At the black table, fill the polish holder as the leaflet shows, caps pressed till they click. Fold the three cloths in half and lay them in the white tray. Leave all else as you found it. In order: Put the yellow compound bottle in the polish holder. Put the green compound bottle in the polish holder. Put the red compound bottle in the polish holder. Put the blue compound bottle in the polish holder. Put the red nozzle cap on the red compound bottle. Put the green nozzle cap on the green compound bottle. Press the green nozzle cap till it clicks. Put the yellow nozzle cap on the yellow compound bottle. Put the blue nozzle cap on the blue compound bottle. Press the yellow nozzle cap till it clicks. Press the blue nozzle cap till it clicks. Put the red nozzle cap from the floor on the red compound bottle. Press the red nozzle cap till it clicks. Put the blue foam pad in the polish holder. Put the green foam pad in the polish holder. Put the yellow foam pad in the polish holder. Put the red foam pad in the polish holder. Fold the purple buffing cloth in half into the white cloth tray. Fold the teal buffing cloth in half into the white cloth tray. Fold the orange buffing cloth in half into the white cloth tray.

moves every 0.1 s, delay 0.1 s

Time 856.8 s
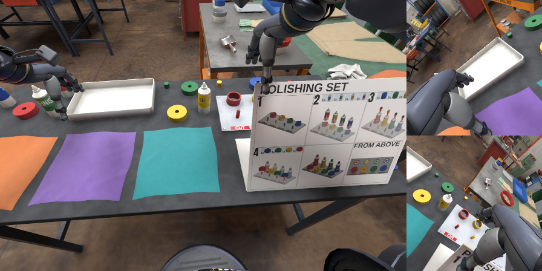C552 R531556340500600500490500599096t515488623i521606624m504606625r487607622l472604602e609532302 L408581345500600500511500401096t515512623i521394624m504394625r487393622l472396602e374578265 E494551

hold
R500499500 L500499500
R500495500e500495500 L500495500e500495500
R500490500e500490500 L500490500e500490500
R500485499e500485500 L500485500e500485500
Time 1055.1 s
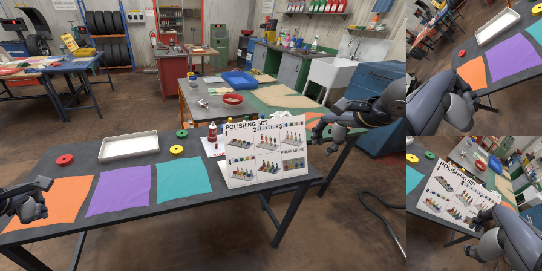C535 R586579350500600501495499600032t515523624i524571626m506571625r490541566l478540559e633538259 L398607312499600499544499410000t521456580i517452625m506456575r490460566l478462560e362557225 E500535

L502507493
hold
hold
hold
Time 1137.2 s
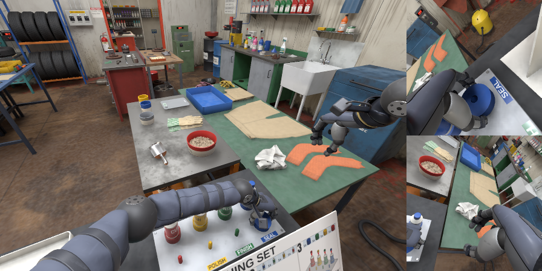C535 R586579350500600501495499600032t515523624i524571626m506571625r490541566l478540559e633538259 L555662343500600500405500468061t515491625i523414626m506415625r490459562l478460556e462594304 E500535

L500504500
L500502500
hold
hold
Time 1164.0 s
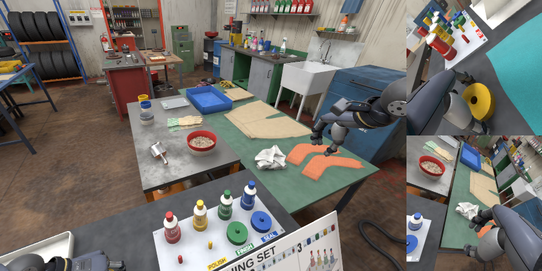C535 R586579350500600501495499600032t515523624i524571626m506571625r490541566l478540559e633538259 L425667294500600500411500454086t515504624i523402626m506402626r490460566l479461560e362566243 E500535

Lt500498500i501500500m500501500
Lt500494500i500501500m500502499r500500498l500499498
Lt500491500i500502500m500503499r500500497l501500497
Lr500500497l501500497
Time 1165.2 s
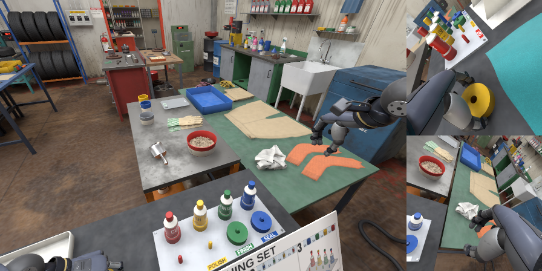C535 R586579350500600501495499600032t515523624i524571626m506571625r490541566l478540559e633538259 L425667294500600500411500454065t515492624i524412625m506412625r491460558l479460553e362566243 E500535

Lt500491500i500505500m500506500r499499499l500499499
hold
hold
L500493500r500499499l500499499
L500486500
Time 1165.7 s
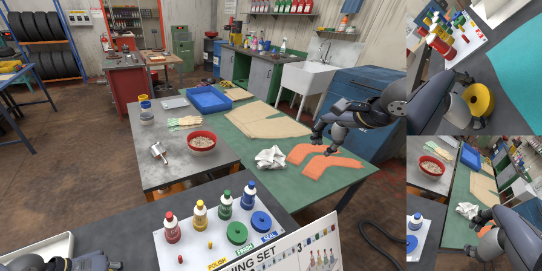C535 R586579350500600501495499600032t515523624i524571626m506571625r490541566l478540559e633538259 L425667294500600500411500454063t515491624i524413625m506413625r490459557l478459552e362566243 E500535

L500477500
L503471500501500500500
L510468501
L518469502500501500500t500494499i500502500m500504499r500499500l500500501
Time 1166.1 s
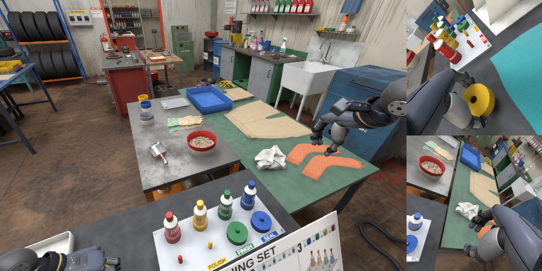C535 R586579350500600501495499600032t515523624i524571626m506571625r490541566l478540559e633538259 L425658294500600500411500454062t515491625i524414625m506413626r490458556l478458551e362562238 E500535

L527474502500502500500m500503499r500499501
L533480503500503500500t500496500i500501500m500502500r500500502l501501502
L536483504500503500500t500498500m500501500r500501503
L536485503500503500500t500499500i500500501r500501503l501501502
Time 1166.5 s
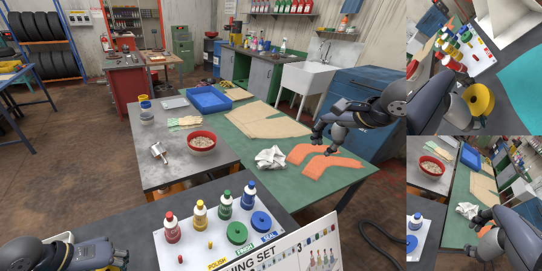C535 R586579350500600501495499600032t515523624i524571626m506571625r490541566l478540560e633538259 L436646296500600501410500457062t515490624i524414625m506413625r490457557l478458552e362561239 E500535

L536485503500503500500m500501500r500501503l500501503e506509529
L537486504t500499500r500501503
L537488507500502500500t500496500i500502499m500502499
L537492509500503500500t500492500i500503499m500504499r500500499l501500499
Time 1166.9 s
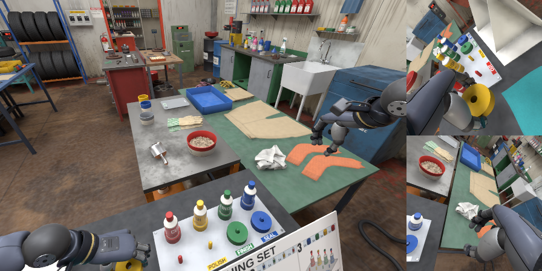C535 R586579350500600501495499600032t515523624i524571626m506571625r490541566l478540559e633538259 L452640297499600501408500460063t515491624i524413626m506413625r490459561l478460555e364566251 E500535

L537495512r500500497l501499498
L537497514500501499500i500504500m500504500
L536498516500502499500t500495500i500503500r500499498
L535500516t500496500i500502500m500503500r500499500e527511539
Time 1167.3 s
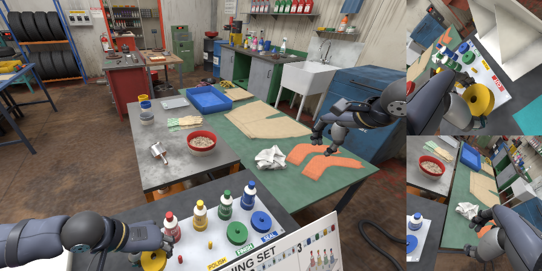C535 R586579350500600501495499600032t515523624i524571626m506571625r490541566l478540560e633538259 L468638302500600500407500463061t515490624i524414625m506414625r490459559l479459554e371573268 E500535

L536500516500501500500t500497500m500502500r500500501l500501501
L536500516500501500500t500498500i500501500r499500502l500501502
L536500517500502500500r499500503l500501502
L535499517t500498500l500501502
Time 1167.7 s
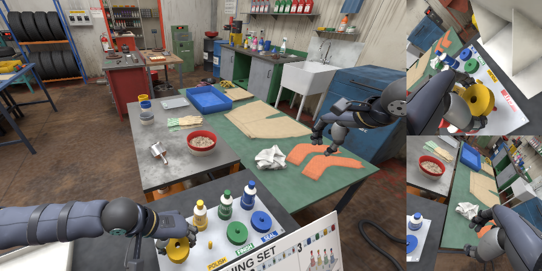C535 R586579350500600501495499600032t515523624i524571626m506571625r490541566l478540559e633538259 L483637309500600500406499465061t515491624i524414625m506414625r490459560l479460554e383578284 E500535

L535500516501501500500t500498500m500501500r500500502
L535502515501501499500i499500500r500501502l501500502
L532509515500502499500
L527518514t500499500
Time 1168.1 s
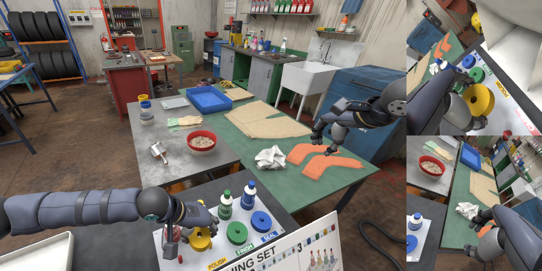C535 R586579350500600501495499600032t515523624i524571626m506571625r490541566l478540559e633538259 L499638316500600500406500467062t515491624i524414625m506414625r490459563l478461557e397581296 E500535

L516525509r500500501
L505528504501500500500i501501500
L499525501t500497500m500502500e503508498
L499517500e502506498
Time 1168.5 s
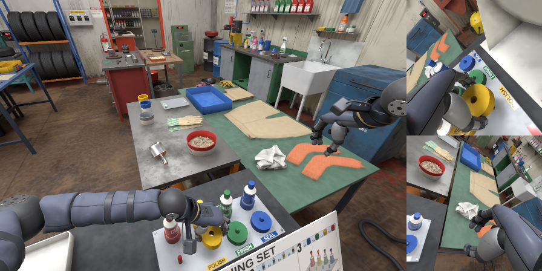C535 R585579350500600501495499600032t515523624i524571626m506571625r490541566l478540560e632538259 L506648321500600500405500468063t515492624i523414625m506414625r490460564l479460558e405587299 E500535

L499509501i500501500r500500499e500504498
hold
hold
hold
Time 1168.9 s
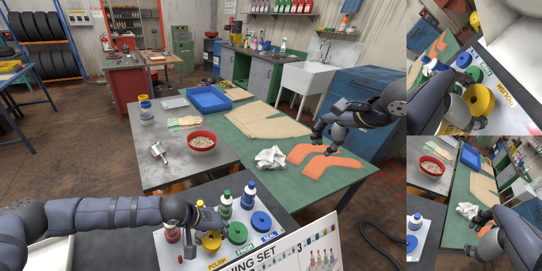C535 R586579350500600501495499600032t515523624i524571626m506571625r490541566l478540559e633538259 L506653321500600500405500468063t515491624i524414625m506414625r490460564l479460558e406589298 E500535

hold
L499501499
L500503499
L500504499t501498500
L500503500
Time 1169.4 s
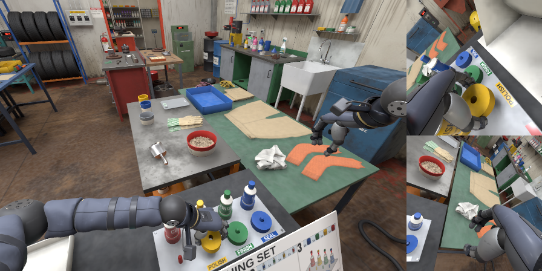C535 R586579350500600501495499600032t515523624i524571626m506571625r490541566l478540559e633538259 L506653321500600500405500468063t515491624i524414625m506414625r490460564l479460558e406589298 E500535

L500502500
Lt500497500
hold
hold
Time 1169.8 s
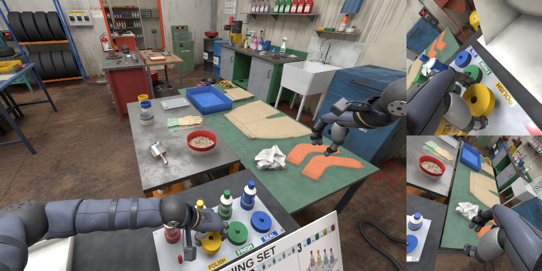C535 R586579350500600501495499600032t515523624i524571626m506571625r490541566l478540559e633538259 L506654321500600500405500468063t516492624i524414625m506414625r490460564l479460558e406590298 E500535

L500501500
L500502500
L500503499
L500503499
L499504500
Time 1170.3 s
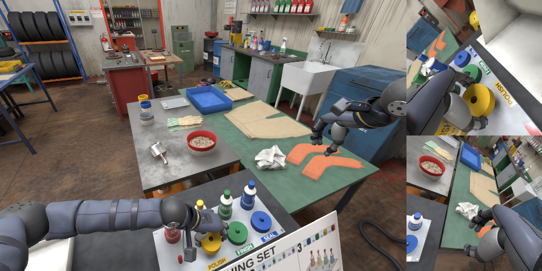C535 R586579350500600501495499600032t515523624i524571626m506571625r490541566l478540559e633538259 L506655321500600500405500468063t516492624i524414625m506414625r490460564l479460558e406590298 E500535

L499504500
L500504500
L500503500
L500503500
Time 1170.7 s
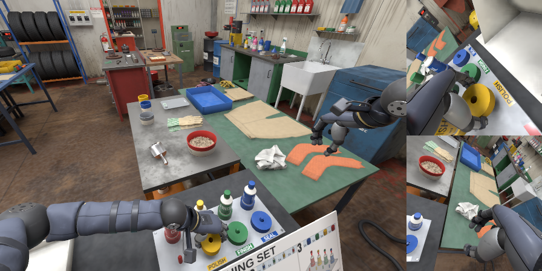C535 R586579350500600501495499600032t515523624i524571626m506571625r490541566l478540560e633538259 L506657321500600500405500468063t516492624i524414625m506414625r490460564l479460558e407591297 E500535

hold
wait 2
L500501500
L500503500
L500504500
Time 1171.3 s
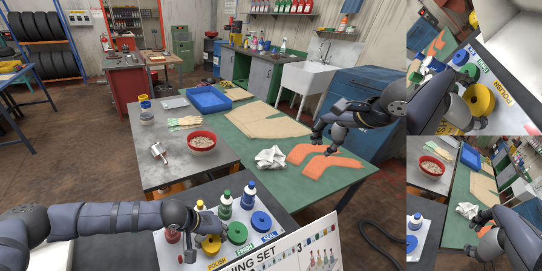C535 R586579350500600501495499600032t515523624i524571626m506571625r490541566l478540559e633538259 L506658321500600500405500468063t516492624i524414625m506414625r490460564l479460558e407592297 E500535

L500505500
L500505500
L500505499
L500505500
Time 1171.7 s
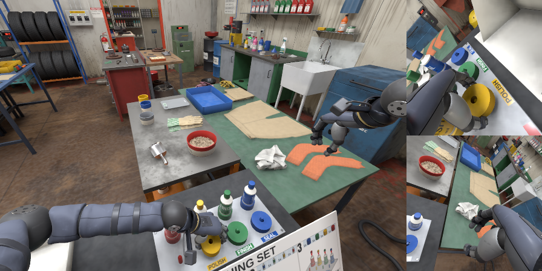C535 R586579350500600501495499600032t515523624i524571626m506571625r490541566l478540559e633538259 L506660321500600500405500468063t516492624i524414625m506414625r490460564l479460558e407593297 E500535

L500505500
L500505500
L500505500
L500505500
